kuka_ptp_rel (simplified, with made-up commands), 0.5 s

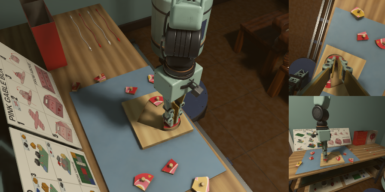R joints 36 42 125 -1 13 -46, 528 -369 70, 0 0 -100, 17 -99 0, 10. Torso joints 152. Base. Camera 966 -705 827, -58 30 -76, 46 89 0

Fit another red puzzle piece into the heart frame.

PTP_REL {A1 -0.12, A2 1.03, A3 -0.18, A4 -0.09, A5 -0.84, A6 0.69}
GRIP(0.4)
